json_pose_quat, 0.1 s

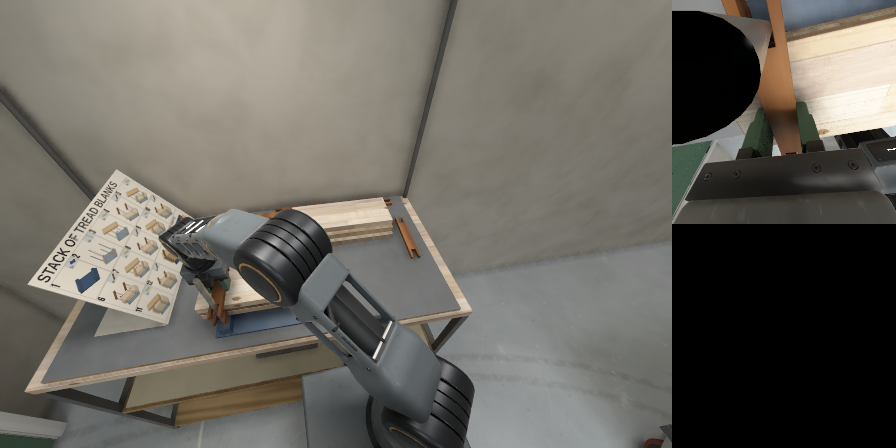R 432 388 130, -1 -6 -100, -3 -100 6, 31. Base. Head -12 46. Camera 19 150 727, 68 -14 -72, -20 -98 0
{"arm": {"position": [0.432, 0.388, 0.130], "rotation": [0.028, 0.999, -0.016, -0.003], "gripper": 0.031}, "base": [0.000, 0.000, 0.000], "head": [-0.203, 0.798]}

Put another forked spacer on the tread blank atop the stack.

{"arm": {"position": [0.432, 0.388, 0.129], "rotation": [0.029, 0.999, -0.016, -0.004], "gripper": 0.042}, "head": [-0.204, 0.797]}
